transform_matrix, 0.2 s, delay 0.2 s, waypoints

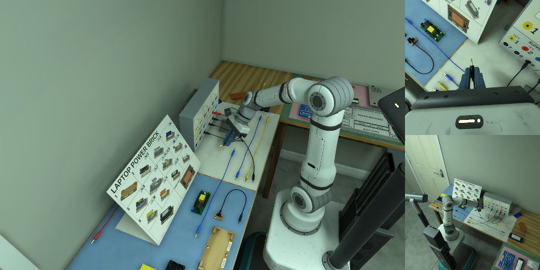R 432 -160 125, 36 35 -87, 69 -72 0, 10. Base. Camera 225 673 965, 27 -68 -68, -94 -35 -1
matrix: 0.623 0.695 0.360 0.432 0.601 -0.719 0.348 -0.160 0.501 -0.001 -0.866 0.125; gripper: 0.010
base: 0.000 0.000 0.000

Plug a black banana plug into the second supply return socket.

matrix: 0.849 0.198 0.489 0.478 0.170 -0.980 0.103 -0.210 0.500 -0.004 -0.866 0.122; gripper: 0.000
